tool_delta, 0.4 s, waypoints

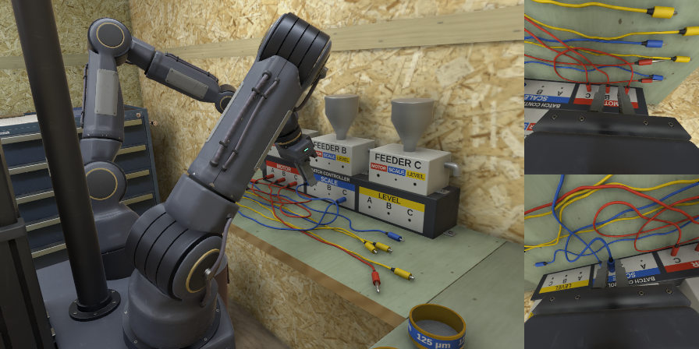R 107 308 928, 39 90 18, -43 1 90, 12. L -25 305 1086, 34 90 26, -62 0 79, 22. Base. Camera 1180, -1 30 96, 100 5 0

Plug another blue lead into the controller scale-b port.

R494517559489500480489 L504502486501501501500 B500500500
